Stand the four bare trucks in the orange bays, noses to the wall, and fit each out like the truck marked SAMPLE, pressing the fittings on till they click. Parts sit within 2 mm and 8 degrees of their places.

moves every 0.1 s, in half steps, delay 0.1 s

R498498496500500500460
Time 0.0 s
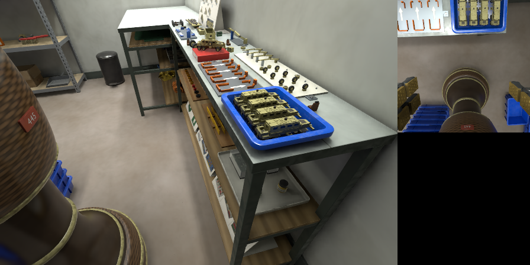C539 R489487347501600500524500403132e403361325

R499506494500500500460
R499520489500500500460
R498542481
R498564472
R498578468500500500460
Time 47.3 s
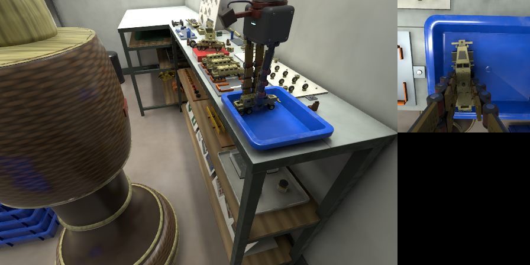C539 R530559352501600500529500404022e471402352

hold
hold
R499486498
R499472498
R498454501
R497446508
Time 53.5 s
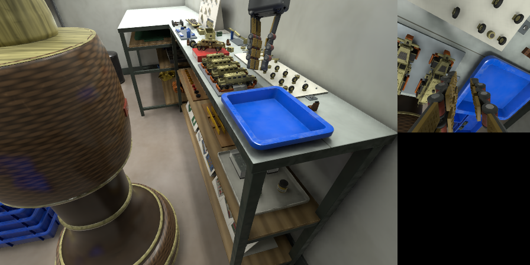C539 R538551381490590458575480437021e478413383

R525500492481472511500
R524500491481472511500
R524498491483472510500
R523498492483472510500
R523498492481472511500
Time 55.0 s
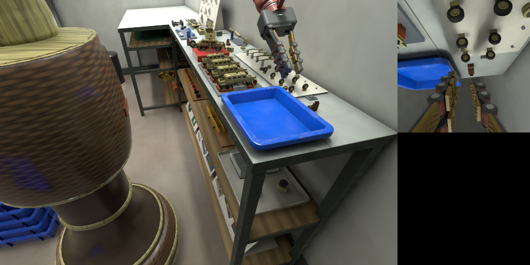C539 R558554375518555419598497519021e487435399

R503514496496494502500
hold
hold
hold
hold
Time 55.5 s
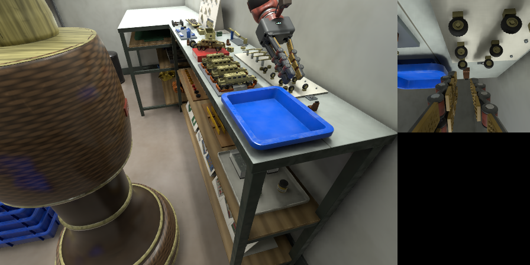C539 R559557375520553418597499523021e487437400

hold
R497512499
R498524501
R499526498
R499518498
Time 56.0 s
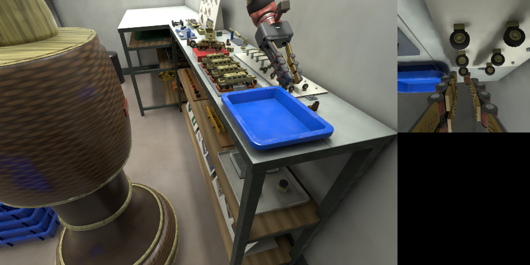C539 R559561375520553418597499523021e489441401

R496508497
R497500499
hold
R499498498500500500486
hold
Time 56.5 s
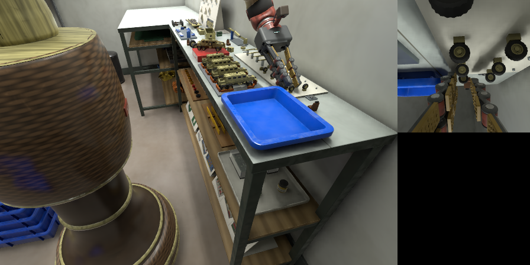C539 R559563376520553418597499523021e489442401

hold
hold
hold
hold
hold
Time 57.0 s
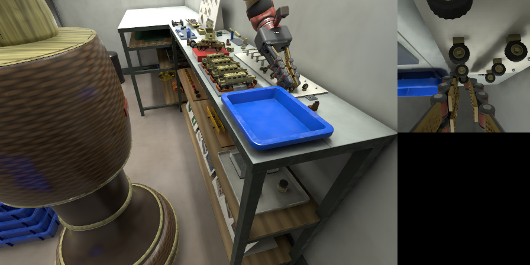C539 R559563376520553418597499523015e489442401

hold
hold
hold
hold
hold
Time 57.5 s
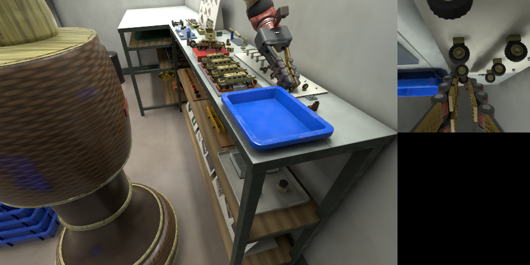C539 R559563376520553418597499523014e489442401

R499482498
R496466502
R487448515
R474438530
R462444547
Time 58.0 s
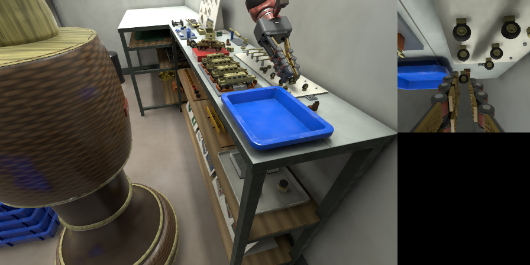C539 R557553379521553418597499524014e485434402

R454458557
R449472566
R450478568
R448486567
R446490568
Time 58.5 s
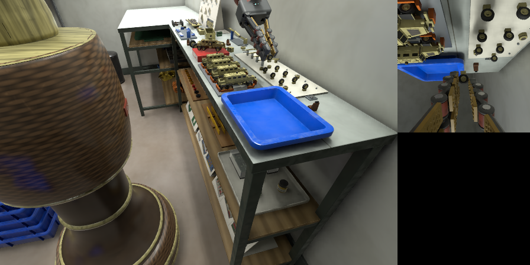C539 R543546397520553418597499523014e475429411

R447494570500500500500
R446496572
R441498577
R438496580499502498500
R437498581
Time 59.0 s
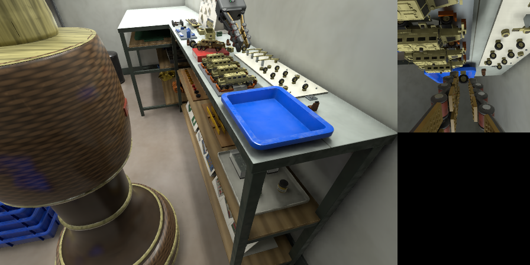C539 R529546416521553418597498524014e468430420

R435502582500500500500
R438508580
R444516573
R460524550
R479528526
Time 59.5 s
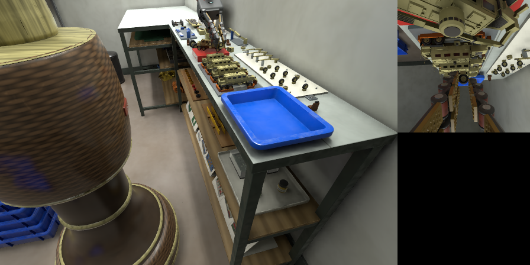C539 R512549439521552417597498524014e456437435

R492520506
hold
hold
hold
R497514499
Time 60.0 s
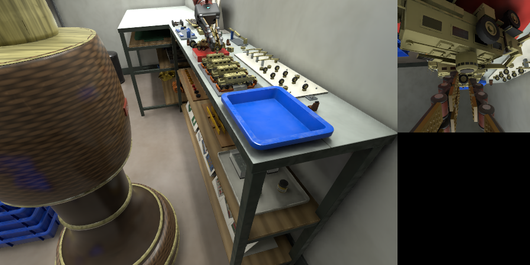C539 R511552440521553418597498523014e456439436

R499530498
R498524496500498500500
R499508498
R499500498
R498500496
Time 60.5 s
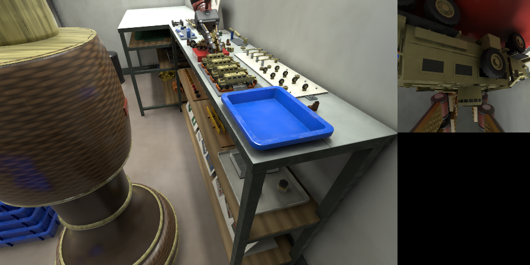C539 R511558440521553418597498524014e457443437

hold
hold
hold
R499498498502500499510
R499496498502500499506
R498496496500500500500
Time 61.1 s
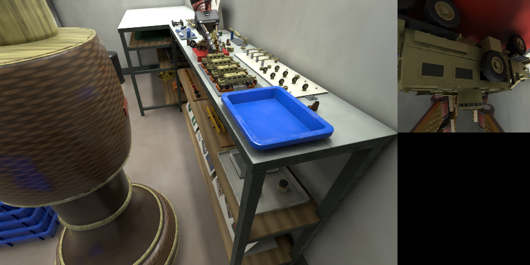C539 R511558440522553418597498524014e457443437

hold
hold
hold
R496492497
R496484495
